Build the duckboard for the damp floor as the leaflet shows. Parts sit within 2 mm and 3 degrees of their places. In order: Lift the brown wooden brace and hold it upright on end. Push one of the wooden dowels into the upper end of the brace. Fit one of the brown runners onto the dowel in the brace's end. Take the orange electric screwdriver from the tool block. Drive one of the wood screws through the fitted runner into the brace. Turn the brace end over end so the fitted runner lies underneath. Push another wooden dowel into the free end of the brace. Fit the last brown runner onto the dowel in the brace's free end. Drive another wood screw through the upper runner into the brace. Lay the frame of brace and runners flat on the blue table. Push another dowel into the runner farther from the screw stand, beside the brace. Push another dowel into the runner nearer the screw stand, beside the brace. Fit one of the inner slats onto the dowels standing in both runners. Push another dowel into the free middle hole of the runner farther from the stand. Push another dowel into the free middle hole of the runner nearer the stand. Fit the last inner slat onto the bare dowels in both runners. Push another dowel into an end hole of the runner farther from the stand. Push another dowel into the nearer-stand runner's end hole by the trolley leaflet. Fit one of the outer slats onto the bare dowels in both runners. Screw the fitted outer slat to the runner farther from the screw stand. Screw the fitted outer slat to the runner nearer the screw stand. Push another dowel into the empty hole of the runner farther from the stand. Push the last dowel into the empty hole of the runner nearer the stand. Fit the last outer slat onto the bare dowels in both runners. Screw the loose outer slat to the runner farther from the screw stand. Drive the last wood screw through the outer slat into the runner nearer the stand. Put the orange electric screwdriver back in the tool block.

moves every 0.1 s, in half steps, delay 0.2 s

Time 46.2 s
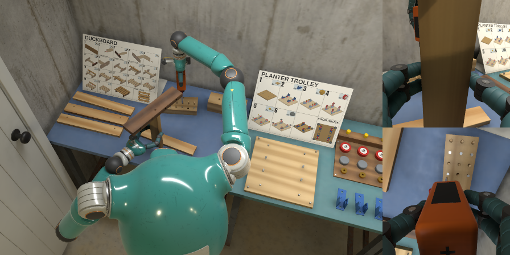C555 R489811536500600499494501600035t500475644i512527646m488527646e540754482 L462823472566501575575500434049t500533645i512466646m488467646e382845369

hold
L518498522
L540498546
L560498568
L568504578
L570518580
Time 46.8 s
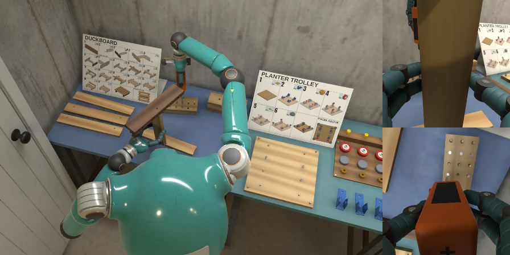C555 R489811535500600499494501600035t500475644i512527646m488527646e540754482 L467823478566501575575499434049t500533645i512466646m488467646e390849379

L564536574
L552552558500500498500
L538560542
L520562522
L506552506e502500500
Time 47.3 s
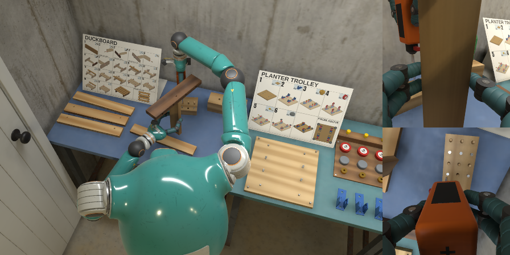C555 R489811536500600499494501600035t500475644i512527646m488527646e540754482 L485833498566500575575499434049t500533645i512466646m488467646e403849395

L498540500e498502494
L498528498
L498514500
hold
L498510500496500502500
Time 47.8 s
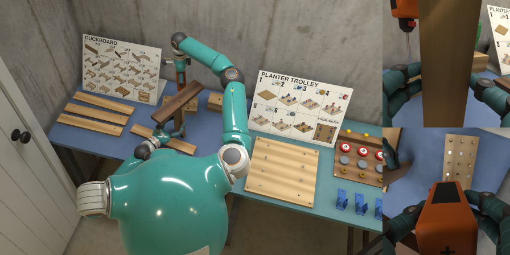C555 R489811535500600499494501600035t500475644i512527646m488527646e540753482 L486841499566499575575499434049t500533645i512467646m488467646e403849395

hold
hold
R496510502
R494524504
R496526504
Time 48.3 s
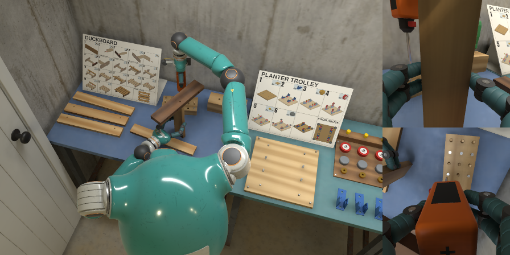C555 R489811535500600499494501600035t500475644i512527646m488527646e540754482 L486841499566500575575499434049t500533645i512467646m488467646e403849395

R500516502
R500510500502500500500
R500508500
R500508502
R500508500
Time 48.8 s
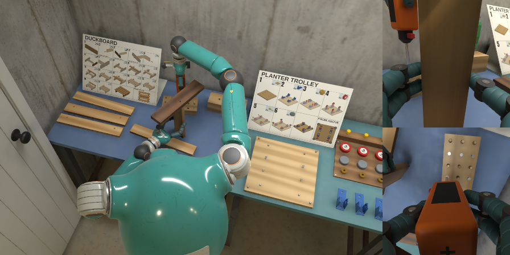C555 R488817536500600499494501600035t500475644i512527646m488527646e539757483 L486841499566500575575499434049t500533645i512467646m488467646e403849395

R500510500
R500512500
hold
hold
hold
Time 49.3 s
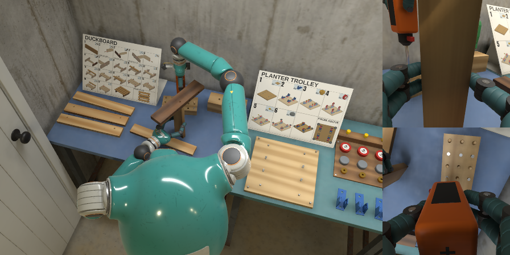C555 R488818536500600500494500600035t500475644i512527646m488527646e539757483 L486841499566500575575499434049t500533645i512467646m488467646e403849395

Rt500535484
R502496500
R502480502
R500460502
R498444500e494468492 L498510500
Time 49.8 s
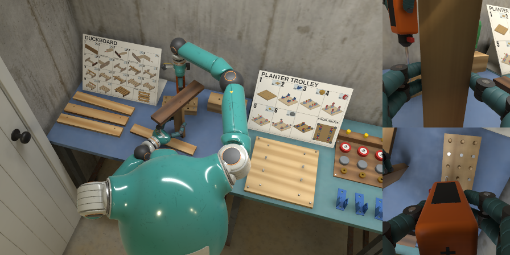C555 R488817536500600499494501600035t500474645i512527646m488527646e539757483 L486841499566500575575499434049t500533645i512467646m488467646e403850395

R500444500e492468492
R500444500e492472494
R500440496500506500500e496472494
R500428488500514500500e498464490
R500406482500520500500e498452486
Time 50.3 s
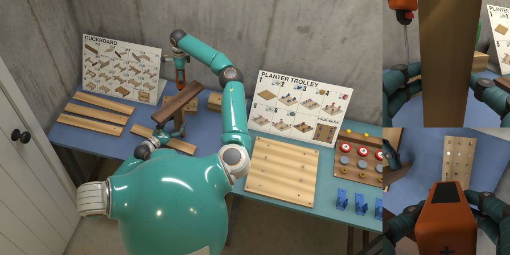C555 R488805536500600499495501600035t500474645i512527646m488527646e538750481 L486841499566500575575499434049t500533645i512467646m488467646e403850395

R500394478500522500500e492446484
R502392478500524500500e488448482
R500384478500524500500e480446478
R500386478498524498500e468448474
R500390476498524498500
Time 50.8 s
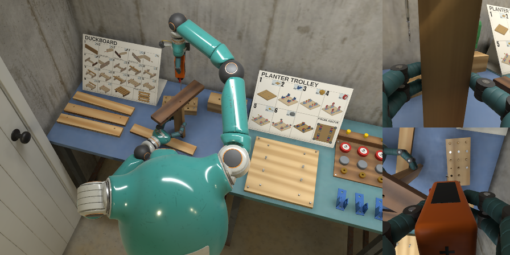C555 R488778531499600500515500599035t500474645i512527646m488527646e536736476 L486841499566500575575500434049t500533645i512467646m488467646e403849395

R502388470500526500500
R502400458500526500500
R504438440500524500500e530458476
R504472426500520500500e568460476
R508490416500520498500e578466474
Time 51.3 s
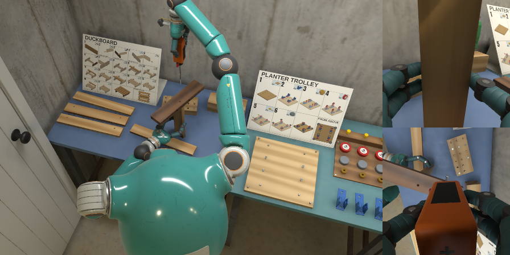C555 R488749519499600499539501592035t500474645i512527646m488527646e533724470 L486841499566500575575499434049t500533645i512467646m488467646e403849395

R506500408500520498500e572476478
R504502414500518500500e560482480
R502514444498512500500e540494488
R502518474498506500500
R500514494
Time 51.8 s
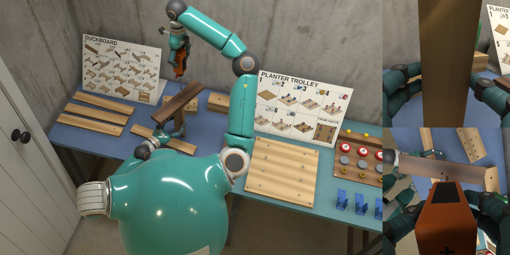C555 R490749499500600500553500585035t500474645i512527646m488527646e550718464 L486841499566500575575500434049t500533645i512467646m488467646e403849395

hold
hold
hold
hold
hold
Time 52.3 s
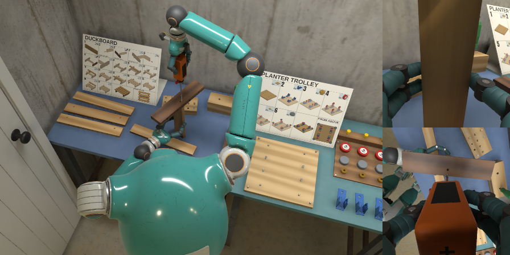C555 R490752497500600499554500584035t500474645i512527646m488527646e551718464 L486841499566500575575499434049t500533645i512467646m488467646e403849395

R500500502
hold
R500498502
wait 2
R492502510
R486506518500500502500
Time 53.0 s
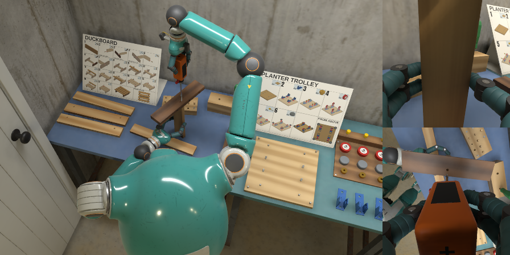C555 R490752497500600499554500584035t500474645i512527646m488527646e551718464 L486841499566500575575499434049t500533645i512467646m488467646e403849395

R490512514
R496516506
R500518500
R500520500
R500524500
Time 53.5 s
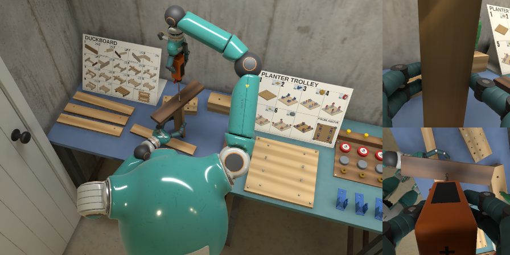C555 R488755500499600499554501584035t500474645i512527646m488527646e550720466 L486841499566500575575499434049t500533645i512467646m488467646e403849395

R500534502
R502532504
R502512502
R500508500
hold
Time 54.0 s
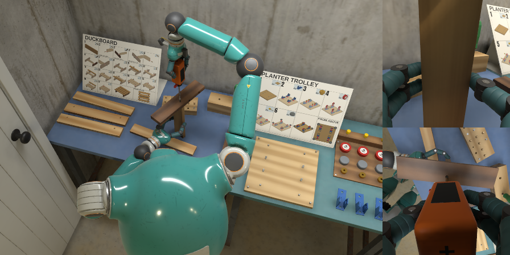C555 R488760500499600500554501584035t500474645i512527646m488527646e552722467 L486841499566500575575500434049t500533645i512467646m488467646e403849395

R500508502
hold
hold
R500508502
R500514502
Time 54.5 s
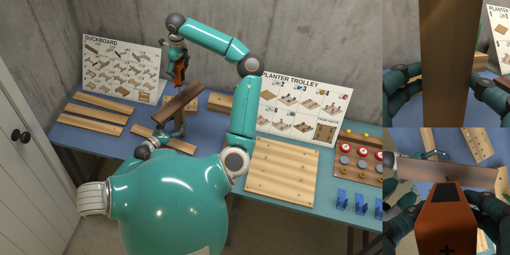C555 R488760500499600500554501584035t500474645i512527646m488527646e552722467 L486842499566500575575500434049t500533645i512467646m488467646e403849395

R500518502
R502522502
R502524504
R502524504498502498500t500536482i500470489m500470489
hold
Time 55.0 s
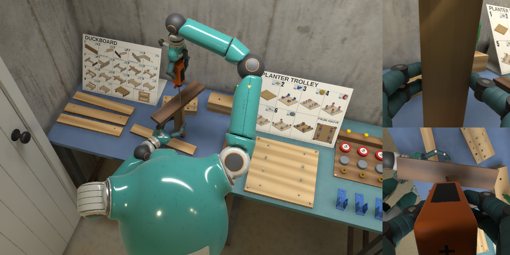C555 R488761499498600500553501585035t500474644i512526646m488527646e552722467 L486842498566500575575500434049t500533645i512467646m488467646e403849395

R502524504
R502524504
R502524504
hold
R502524504
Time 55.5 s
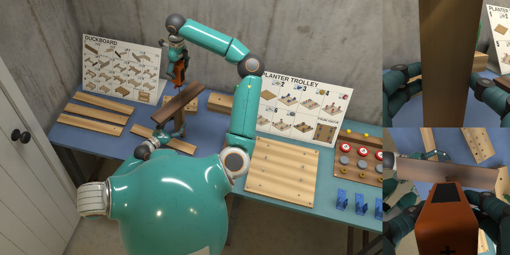C555 R487761500499600500554501584035t500475644i512527646m488527646e552722467 L486842498566500575575500434049t500533645i512467646m488467646e403849395

hold
R502524504
hold
R502524502
R502524502
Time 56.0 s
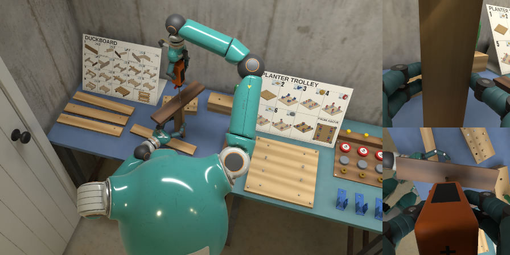C555 R487762500499600500554501584035t500475644i512527646m488527646e552723467 L486842498566500575575500434049t500533645i512467646m488467646e403849395

R502524504
R502526504
hold
hold
R502526504
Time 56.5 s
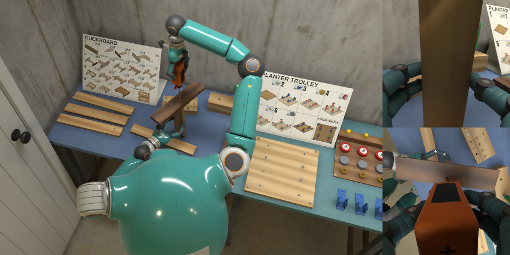C555 R487762499499600500553501585035t500475644i512527646m488527646e553723467 L486841498566500575575500434049t500533645i512467646m488467646e403849395

hold
R502526504
hold
R502526504
R502526504
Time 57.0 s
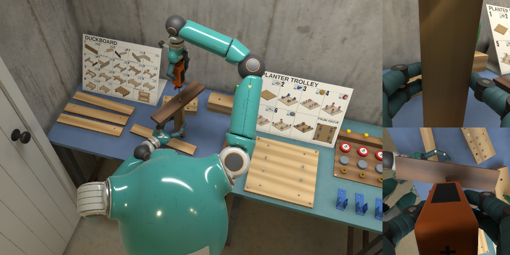C555 R487763499499600500553501585035t500475644i512527646m488527646e553723467 L486841498566500575575500434049t500533645i512467646m488467646e403849395

R502526504
R502526504
R502526504
R502528504
hold
